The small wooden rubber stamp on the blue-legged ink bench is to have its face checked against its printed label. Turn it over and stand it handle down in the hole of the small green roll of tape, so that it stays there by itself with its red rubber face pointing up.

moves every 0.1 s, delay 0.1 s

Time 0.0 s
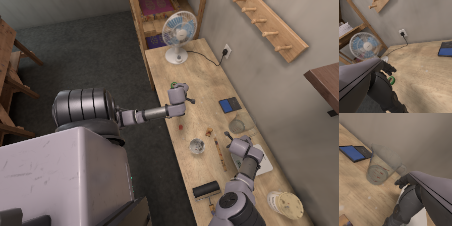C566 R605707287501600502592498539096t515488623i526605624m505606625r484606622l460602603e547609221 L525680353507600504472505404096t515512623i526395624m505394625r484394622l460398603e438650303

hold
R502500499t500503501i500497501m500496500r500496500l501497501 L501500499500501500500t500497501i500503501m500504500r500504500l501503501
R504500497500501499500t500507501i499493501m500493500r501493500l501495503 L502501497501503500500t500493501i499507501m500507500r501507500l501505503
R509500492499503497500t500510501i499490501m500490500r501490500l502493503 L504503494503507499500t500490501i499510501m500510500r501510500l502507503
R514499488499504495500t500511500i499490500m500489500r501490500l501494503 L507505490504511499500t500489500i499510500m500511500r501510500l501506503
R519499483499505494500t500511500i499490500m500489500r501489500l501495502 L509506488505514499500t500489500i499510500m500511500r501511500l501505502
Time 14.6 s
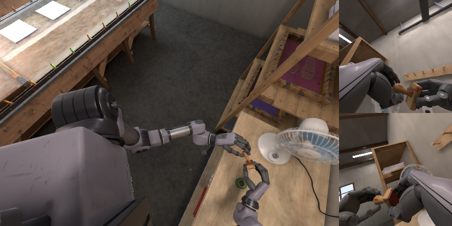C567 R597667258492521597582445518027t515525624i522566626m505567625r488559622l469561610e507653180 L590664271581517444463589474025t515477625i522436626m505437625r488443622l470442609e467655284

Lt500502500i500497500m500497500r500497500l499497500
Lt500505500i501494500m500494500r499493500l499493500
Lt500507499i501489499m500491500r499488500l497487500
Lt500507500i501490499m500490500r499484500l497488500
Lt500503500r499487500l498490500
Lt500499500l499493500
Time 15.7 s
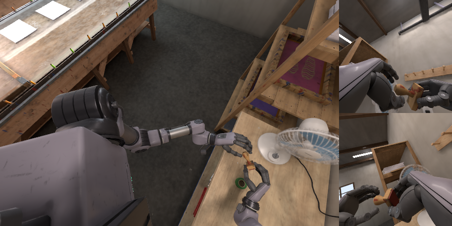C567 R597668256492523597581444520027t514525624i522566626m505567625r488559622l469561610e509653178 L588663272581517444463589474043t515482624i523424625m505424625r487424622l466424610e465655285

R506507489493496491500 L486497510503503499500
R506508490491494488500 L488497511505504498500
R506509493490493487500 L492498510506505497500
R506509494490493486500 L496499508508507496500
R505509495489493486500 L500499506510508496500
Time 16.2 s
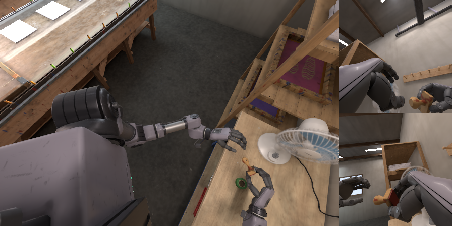C567 R600673251489539592566434536027t514525624i522566626m505567625r488559622l469561610e518650175 L582662277578519441465592484043t515482624i523424625m505424625r487424622l466423610e462654292

R504509495489493486500 L502499505511509496500
R504510494489493486500 L503500504511509496500
R504509495489493486500 L503500504510509496500
R504510495489493485500 L502500504510509496500
R504509495490493486500 L502500504510508496500
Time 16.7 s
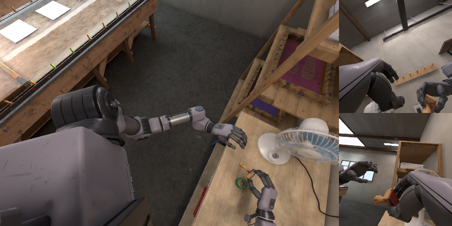C567 R602679248491559581542429557027t514525624i522566626m505567625r488559622l469561610e525647175 L583662280570526433471596507043t515482624i523424625m505424625r487424622l466423610e470652300

R504510494489493486500 L502500504511508496500
R504509495489493486500 L503500504511509496500
R504509496489493486500 L503499504511509496500
R503509496489493486500 L502499504510509496500
R503510495489493486500 L502499503511509496500
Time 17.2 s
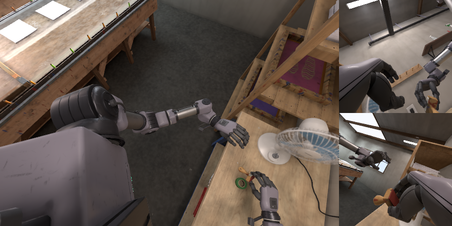C567 R605684245499574567515434574027t514525624i522566626m505567625r488559622l469561610e529645177 L584662281561535429481594529043t515482624i523424625m505424625r487424622l466423610e478649305

R503511495489493486500 L502500503511509496500
R504510495489493486500 L503500503511508496500
R503510496489493486500 L503500504511508496500
R503510496490493486500 L503499504510509496500
R503511495489493486500 L502499504510509496500
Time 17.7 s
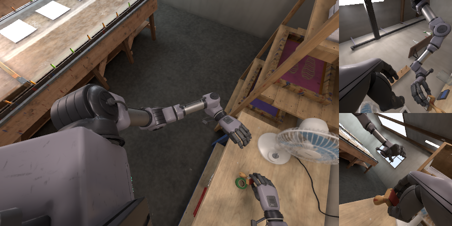C567 R607690242512585551489450586027t514525624i522566626m505567625r488559622l469561610e530644181 L585663283553545427494587549043t515482624i523424625m505424625r487424622l466423610e488645308

R503511495489493486500 L502499503511509496500
R502510496489493486500 L502500503511509496500
R502511495489493486500 L503499503511509496500
R503511495489493485500 L502499503511509496500
R503513495489493486500t504518495m500492497 L502499502510508496500
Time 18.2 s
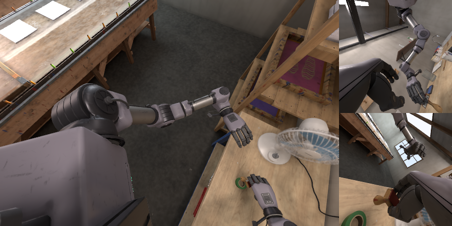C567 R609696238529588537467473590027t514525624i522566626m505567625r488559622l469561610e528645185 L586663285544555429510575565043t515482624i523424625m505424625r487424622l466423610e496640310

R502514496489493486500 L502500503510508496500
R501517497491494487500 L502500503509507497500
R501519498492495489500 L502500502507506498500
R500517498494496492500 L501500501505504498500
R500512500496498495500t501519495 L501500500503502499500
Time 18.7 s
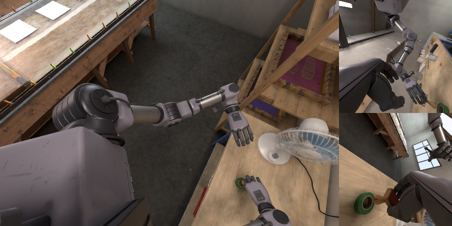C567 R611705236546585526453498588027t516524624i522566626m505566625r488559622l469561610e526646189 L586663286539563433524564573043t515482624i523424625m505424625r487424622l466423609e503637309

R499507501498499498500 L500500500502501499500
hold
L500499500500500500500
L500500500
hold
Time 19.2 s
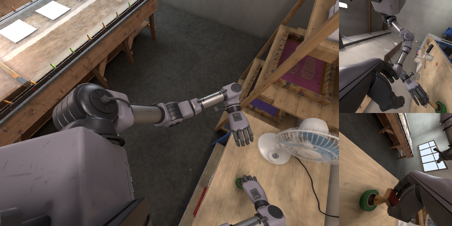C567 R611707236548584525452501588027t515525624i522566626m505566625r488559622l469561610e526646190 L586663286539564434525562575043t515482624i523424625m505424625r487424622l466423610e503637309

R500501499
R500504499
R500508499
R500511500
R500513500
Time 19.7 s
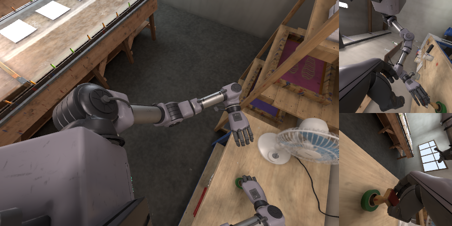C567 R611710236548584525452501588027t515525624i522566626m505566625r488559622l469561610e527645190 L586663287539564434525562575043t515482624i523424625m505424625r487424622l466423609e503637309

R500513500
R500509500
R500505500
R500502500
R500501500
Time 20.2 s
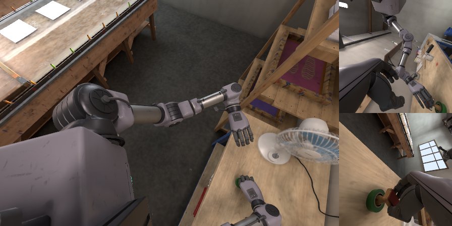C567 R611715236548584525452501588027t515525624i522566626m505566625r488559622l469561610e528644190 L586663287539564434525562575043t515482624i523424625m505424625r487424622l466423609e503637309

hold
hold
Rt501511498i499492498m500496499
Rt500502500i500499500m500499500
Rt500499500i500501500m500501500r500501500
Rl500501500
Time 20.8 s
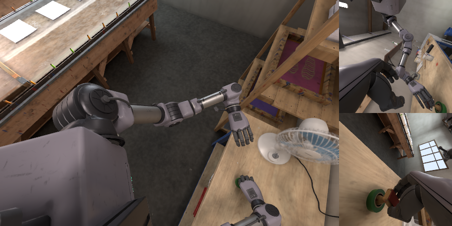C567 R611715236548584525452501588029t515523624i522567626m505567626r488560622l469561610e528644190 L586663287539564434525562575043t515482624i523424625m505424625r487424622l466423609e503637309

Ri500501500m500501500r500502500l500502500
Rt500499500i500501500m500501500r500502500l499502500
Rt501496500i500504500m500504500r499506500l499505500
Rt501492500i501510500m500509500r499511500l498508500
Rt500494500r499516500l498509500
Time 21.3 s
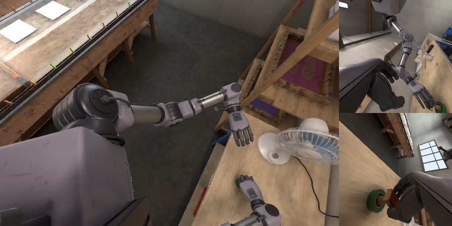C567 R611715236548584525452501588038t515519624i523572626m505572626r488566622l468567610e528644190 L586663287539564434525562575043t515482624i523424625m505424625r487424622l466423609e503637309

Rt500497500i501505499l498510500
Rm500501500l498508500
Rt500501500r500502500
R499498500
R497495499
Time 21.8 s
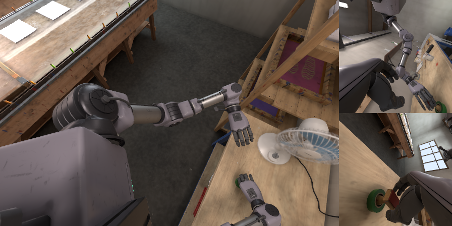C567 R611715236548584525452501588046t515516624i523577625m505577626r486577622l466578610e528644190 L586663287539564434525562575043t515482624i523424625m505424625r487424622l466423609e503637309

R494491497
R490483495
R487475493
R484468491
R482465491
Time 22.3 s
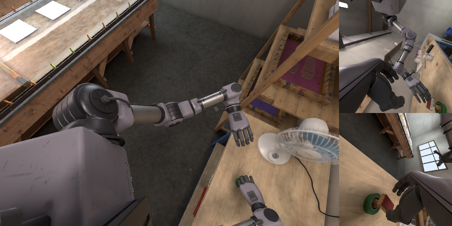C567 R605704233548584525452501588045t515517624i523577625m505577626r486578622l466578610e518649187 L586663287539564434525562574043t515482624i523424625m505424625r487424622l466423609e503637309

R483467491
R487473494500500500500
R492481495
R495490498
R498497499
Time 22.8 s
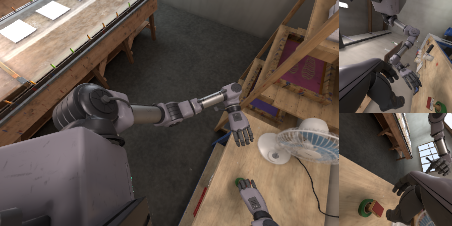C567 R599691230548584525452501588045t515517624i523577625m505577626r486578622l466578610e511652185 L586663287539564434525562574043t515482624i523424625m505424625r487424622l466423609e503637309

hold
R500500500
hold
hold
hold
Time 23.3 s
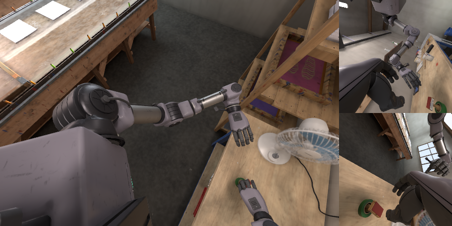C567 R598691230548584525452501588045t515517624i523577625m505577626r486578622l466578610e511652185 L586663287539564434525562575043t515482624i523424625m505424625r487424622l466423609e503637309

hold
hold
hold
